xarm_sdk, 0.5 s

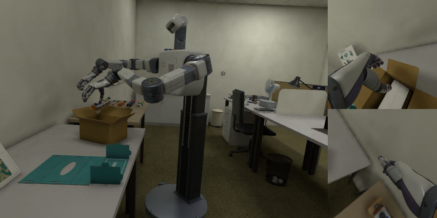R 480 -490 223, 0 0 -100, 99 -14 0, 0, tips 64 96 80, 23 80 105, 5 85 111, -13 78 106, -31 68 91. L 556 -121 209, 21 -12 -97, -97 6 -22, 70, tips 15 -4 125, 21 -89 125, 4 -90 125, -12 -90 121, -27 -92 108. Base. Camera 901 1038 394, -58 -80 -18, -81 58 5
right.set_servo_cartesian([479.9, -490.0, 222.6, 179.8, 0.1, 81.9])
right.set_gripper_position(0)
right.move_thumb(64.4, 95.9, 80.2)
right.move_index(23.2, 80.2, 104.6)
right.move_middle(4.5, 84.5, 110.8)
right.move_ring(-13.4, 78.2, 106.1)
right.move_little(-31.4, 68.3, 91.3)
left.set_servo_cartesian([555.7, -120.5, 209.1, -167.2, -5.9, -94.9])
left.set_gripper_position(620)
left.move_thumb(15.0, -4.4, 124.5)
left.move_index(20.7, -89.1, 125.3)
left.move_middle(4.1, -89.7, 125.1)
left.move_ring(-12.2, -89.8, 121.4)
left.move_little(-27.1, -92.0, 108.2)
base.move(0.0, 0.0, 0.0)

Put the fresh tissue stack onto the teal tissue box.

right.set_servo_cartesian([480.0, -490.0, 222.5, 179.8, 0.2, 81.9])
right.move_index(22.6, 80.5, 104.7)
right.move_middle(4.7, 85.0, 111.6)
right.move_ring(-13.3, 78.1, 106.0)
right.move_little(-31.4, 68.2, 91.2)
left.set_servo_cartesian([531.2, -80.1, 205.6, -174.0, -3.2, -73.7])
left.set_gripper_position(617)
left.move_thumb(15.0, -3.8, 124.6)
left.move_index(20.7, -88.9, 125.3)
left.move_middle(4.1, -89.6, 125.1)
left.move_ring(-12.2, -89.6, 121.4)
left.move_little(-27.6, -91.4, 107.8)
base.move(0.1, 0.1, 0.0)
